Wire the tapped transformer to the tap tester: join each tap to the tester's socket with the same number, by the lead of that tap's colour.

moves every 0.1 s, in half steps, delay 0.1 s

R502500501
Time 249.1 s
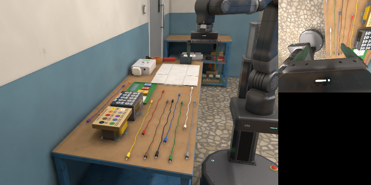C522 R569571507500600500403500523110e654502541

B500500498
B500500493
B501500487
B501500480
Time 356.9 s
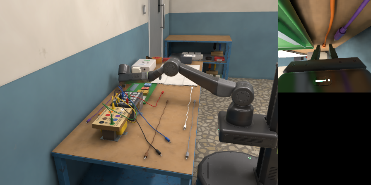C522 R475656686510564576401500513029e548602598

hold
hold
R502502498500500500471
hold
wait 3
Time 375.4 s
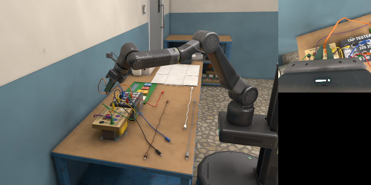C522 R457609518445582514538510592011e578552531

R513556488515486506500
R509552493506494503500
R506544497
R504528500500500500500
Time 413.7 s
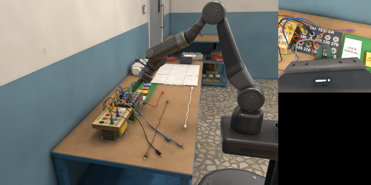C522 R487626565437577497494500600011e584520529

R503504496498502504500
R504508498
R502510498
R500512500
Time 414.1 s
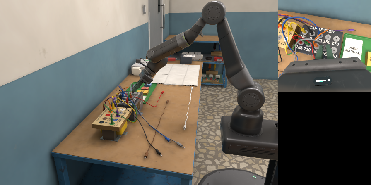C522 R487627565435576497495500600011e584520529

R502512500
R502508498
hold
hold
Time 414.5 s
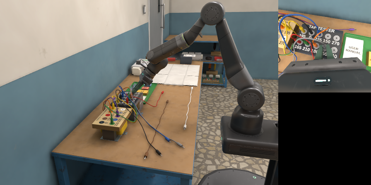C522 R487629565435576497495500600011e583520530

R502514500
R502526500
R502532500
R502532500
R502530500
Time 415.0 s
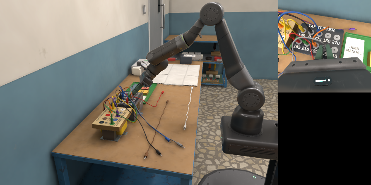C522 R487631565434575497495500600011e582521530

hold
R502510498
R502496498
R504494498
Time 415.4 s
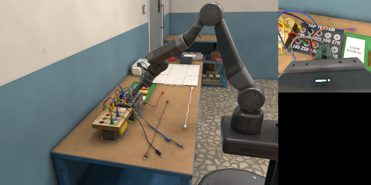C522 R487632565434575497495500600011e581521531

hold
R504492500
hold
R502498500
hold
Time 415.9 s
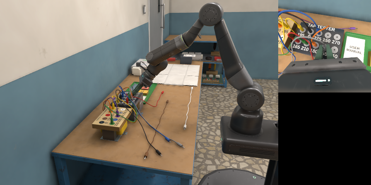C522 R487632565436576497495500600011e582521530

hold
hold
R502498498500500500515
hold
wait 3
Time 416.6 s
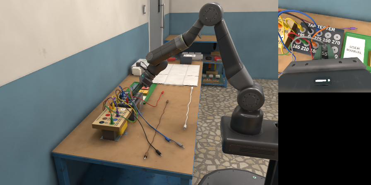C522 R487631565435576497495500600026e582521530

hold
R512486501
R524470501
R542450501
R555440501502498498500
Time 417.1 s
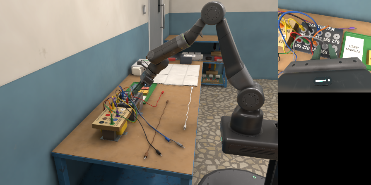C522 R489629565435576497495500600026e585520529

R564442500507492493500
R564454500514488484497
R560476499521480475500
R554492499528474468500
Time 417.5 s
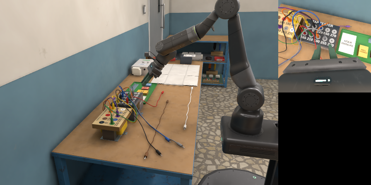C522 R502617565440580498490495599026e598513524

R551506502532472462500
R548512500534470462500
R547516502534470462500
R545520505534470462500
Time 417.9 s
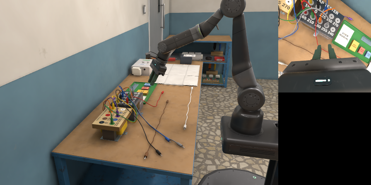C522 R513617566462592507466479592023e601512521

R543524507534470462500
R539526507534470462500
R537528508534470462500
R535528510534470462500
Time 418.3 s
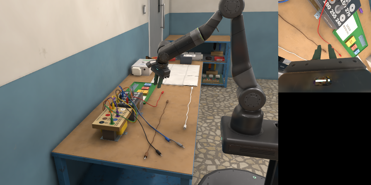C522 R522622567483596522443472577023e598513519

R534528512534470462500
R532528512534470462500
R528530513532470462500
R524530513532470462500
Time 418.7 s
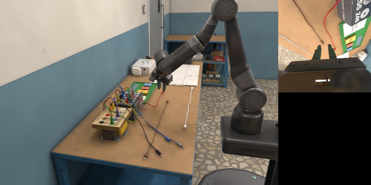C522 R530629569505588547417477552023e590516517

R524532515532470462500
R522534517530472466500
R519540520523478475500
R517544520516484482500
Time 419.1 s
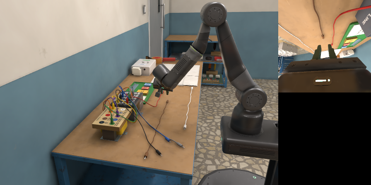C522 R534636573515571568404493528023e578521517

R512536519509492491500
R508526513
R505512505500500500500
hold
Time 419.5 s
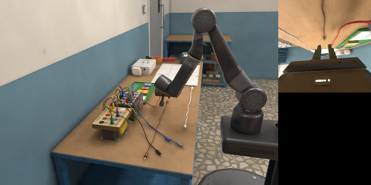C522 R537644577515564575402499521023e570527520

R502498500
R502498500500500500500
R502500502500500500503
R504504514
R507512527
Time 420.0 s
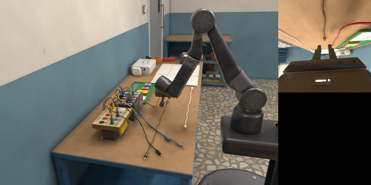C522 R537645577516564575402500521023e569527520

R511524543
R514534551
R511542543
R508542529
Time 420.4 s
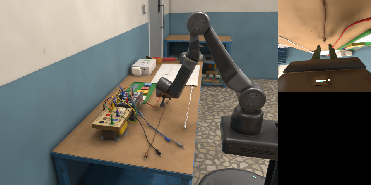C522 R539649585516564575402500521026e566530527

R504532516
R503520506
R502510500
hold
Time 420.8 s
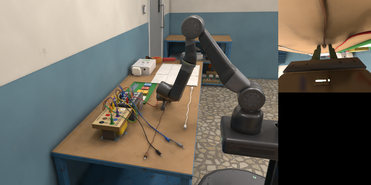C522 R540657590516564575402500521026e562535532

hold
R502504500500500500474
hold
hold
hold
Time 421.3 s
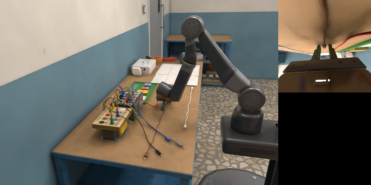C522 R540657590516564576402500521026e561536532

hold
hold
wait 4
R498486500
R494464501
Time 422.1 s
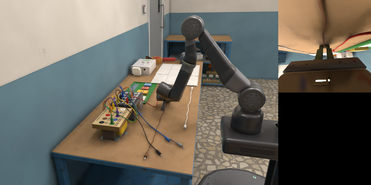C522 R540657590516564575402500521011e561536532

R486430500
R476406499
R465396494497504504500
R459400491491508511500
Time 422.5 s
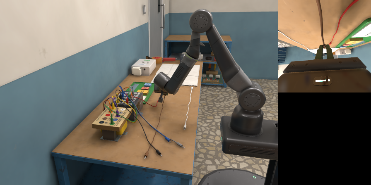C522 R535641590516565575402499521011e570528528

R456414487484516520500
R458432485477522527500
R458446485472526532500
R458452483470528536500
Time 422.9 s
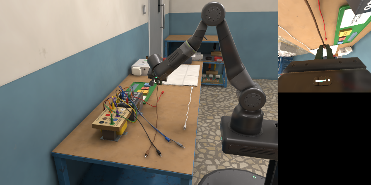C522 R526624587513577563407488534011e581520523

R455456481468530536500
R453460479468530536500
R449462478468530536500
R447462478470530536500
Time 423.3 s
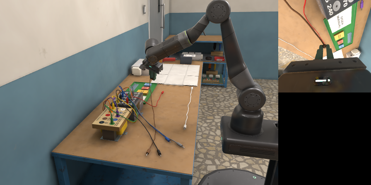C522 R515615583502591541422475558011e586518523

R443466479470528536500
R441470477468528538500
R439474475468530538500
R437478475468530536500
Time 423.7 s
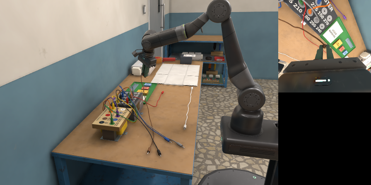C522 R502608578482596521445473579011e588517524

R435486476468528536500
R435494476468528538500
R437504477470528538500
R441516479470528536500
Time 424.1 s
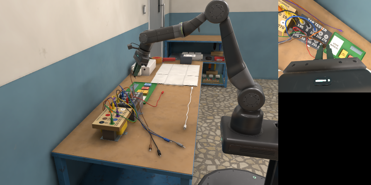C522 R488606573459591505471482594011e586518526

R447532482472528534500
R458546485474524531500
R471554489483516522500
R481560492489510511500
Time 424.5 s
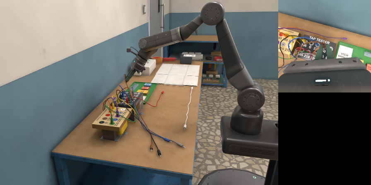C522 R477612569441581498490496599011e583520528

R489554495
R498544496
R502526498
R502514498500500502500
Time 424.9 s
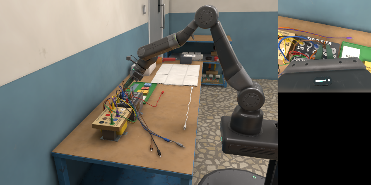C522 R474624569437577497495500600011e577524531

R502506500
hold
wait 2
R502500498
R502504498498500500500
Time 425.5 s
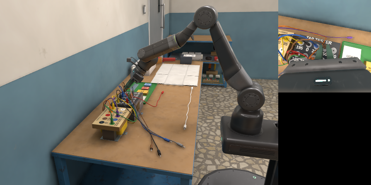C522 R474626569436577497495500600011e576525531

R502508500
R502512500
R502514500
R502514500
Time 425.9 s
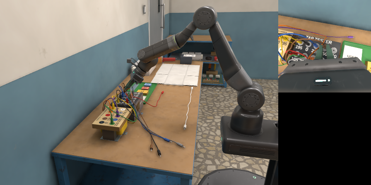C522 R474628569436577496495501600011e575525532

hold
hold
hold
R502504500
R502508500
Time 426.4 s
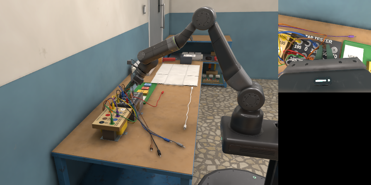C522 R475629569436577496495501600011e574526532

R502514500
R502518500
R502526500
R500528500
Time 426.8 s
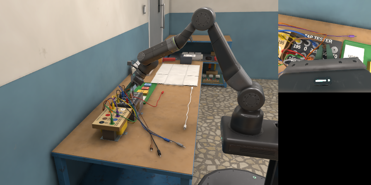C522 R475631569436576496495501600011e573527533

R502524500
R502522500
R502510500
R502496500
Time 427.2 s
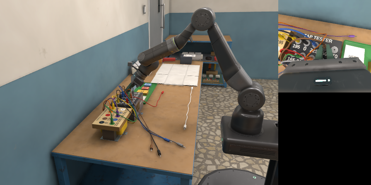C522 R475632569435576496495501600011e573527533

R502492500
hold
hold
R502492500
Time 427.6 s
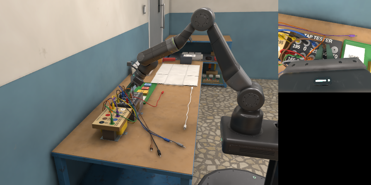C522 R474632569436577496495501600011e573527532

hold
hold
R502498500500500500500
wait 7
R502498500500500500515
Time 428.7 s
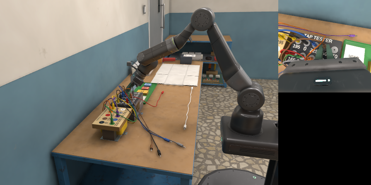C522 R474632569437577495495501600011e573527533

hold
hold
hold
hold
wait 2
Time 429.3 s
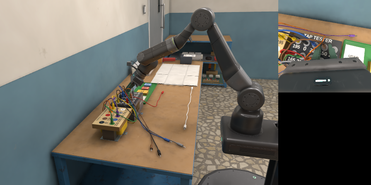C522 R474632569437577496495501600026e573527533

hold
R510484499502500502500
R524468499
R542450501
R559440505
R578440513503496496500
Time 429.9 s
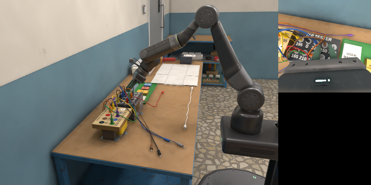C522 R479626569436577496495500600026e579523531

R591452517509490489497
R598472526516484480500
R601488536523478471500
R602502544530474464500
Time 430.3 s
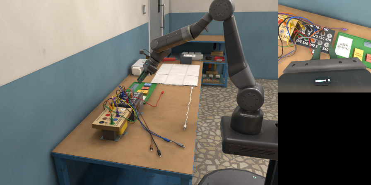C522 R498615573442582497488495599026e594515528

R600508546533470460500
R599512549533468460500
R597514553533468460500
R595518555535470459500
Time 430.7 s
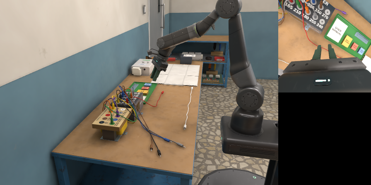C522 R519617583466594507463480591023e600513527

R593518555535470459500
R594518557535468459500
R592520559535468459500
R590520560535468459500
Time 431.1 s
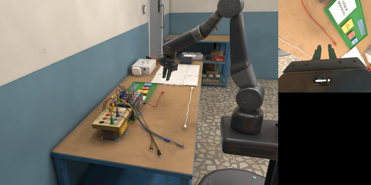C522 R539620595490596527437473573023e602513528

R588522560535470457500
R586522562535470459500
R582524563535468459500
R582528563533468460500
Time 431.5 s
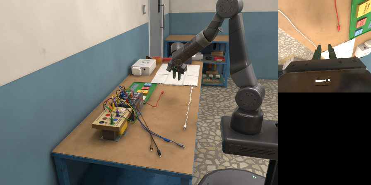C522 R558625608509586550416480550023e601514531

R578534563532470462500
R574540564527476471500
R570548562520482479500
R559552555511488489500
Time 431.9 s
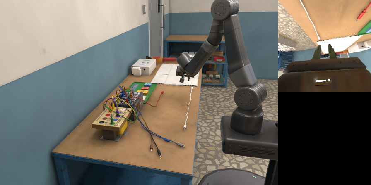C522 R576632622518569570404496528023e600517543

R546550547
R528536533502498498500
R514522518
R505508505
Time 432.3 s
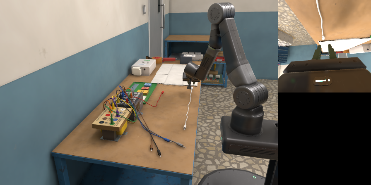C522 R586643632518564574403500523023e601523559

R500502500
hold
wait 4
R500496498
hold
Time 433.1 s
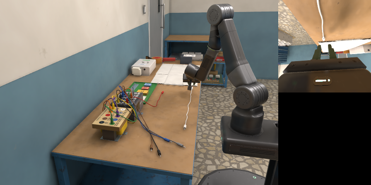C522 R586644633518564575403500523023e601524560

R500498498
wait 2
R503504512
R509512525500502500500
R515526540500504500500
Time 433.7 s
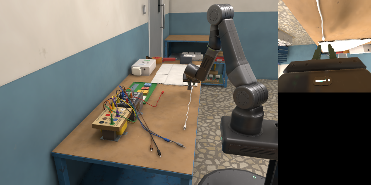C522 R586644634518564575403500523023e601525561

R516536548500504500500
R513542541
R509542525500502500500
R503532512
